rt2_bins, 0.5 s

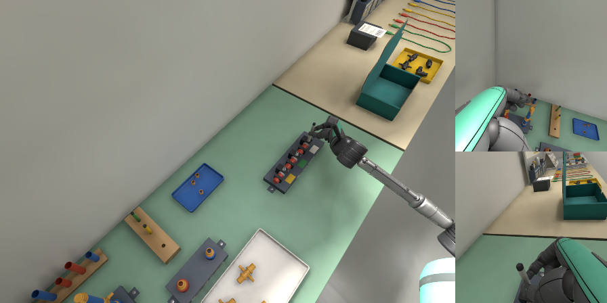R 321 -678 108, 68 -26 -69, -37 -93 0, 0, tips 15 37 124, 16 57 125, 7 45 63, -10 43 56, -22 42 50. L 544 108 498, -6 -73 -68, -97 -12 22, 96, tips 15 12 123, 21 -106 124, 4 -106 125, -13 -107 122, -28 -104 102. Base. Camera 367 -41 832, 23 -52 -82, -93 -36 -4

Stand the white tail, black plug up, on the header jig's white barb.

0 128 127 124 128 128 128 255 128 128 128 128 128 128 128 128 128 128 128 128 128 128 128 128 128 128 128 128 128 0 128 128 128 128 128 128 128 128 128 128 128 128 128 128 128 128 128 128
